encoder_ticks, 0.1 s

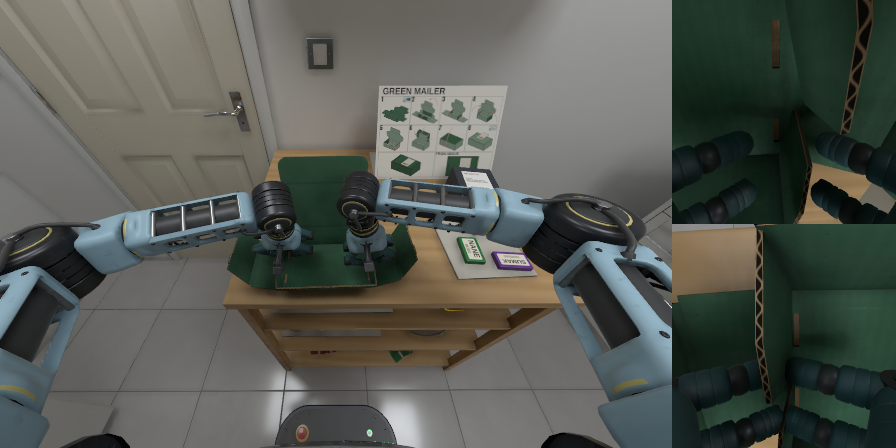R joints 84 25 -91 100 -102 98 164, 451 -85 30, 6 -21 -98, 0 98 -21, 0, tips 19 -7 108, 19 7 108, -19 7 108, -19 -7 108. L joints 77 39 -85 112 -120 92 164, 483 129 32, 31 11 -94, -5 99 10, 36, tips 19 26 111, 19 -26 110, -19 -26 110, -19 26 110. Torso joints 663. Base. Head 0 47. Camera 134 0 502, 68 0 -73, 0 -100 0
3007,2332,1007,3185,882,3159,3918,0,19,-7,108,19,7,108,-19,7,108,-19,-7,108,2924,2490,1081,3325,685,3092,3919,36,19,26,111,19,-26,110,-19,-26,110,-19,26,110,663,0,0,2048,2047,2583

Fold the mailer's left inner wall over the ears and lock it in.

3007,2331,1007,3184,882,3160,3918,0,19,-1,104,19,-2,101,-19,-1,101,-19,2,101,2945,2495,1121,3323,773,3129,3892,36,19,27,110,19,-27,110,-19,-26,110,-19,26,111,663,0,0,2048,2048,2583
